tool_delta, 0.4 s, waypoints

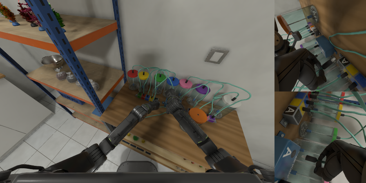R 271 541 449, 68 51 52, -54 -12 83, 0, tips 15 31 91, 16 44 93, 5 38 52, -8 36 47, -18 36 43. L 121 557 388, 9 39 91, -99 -10 14, 0, tips 15 -30 90, 16 -44 92, 5 -38 53, -9 -36 47, -18 -35 43. Base. Head 0 49. Camera 672, 0 75 66, 100 0 0

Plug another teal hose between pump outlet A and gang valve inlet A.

R516497510505497502501t502515491i504484488m500500499r500500500l500500499 L500500500501500500501t504476482i506523479m500500500r500500500l501501500 B500500499 E501500
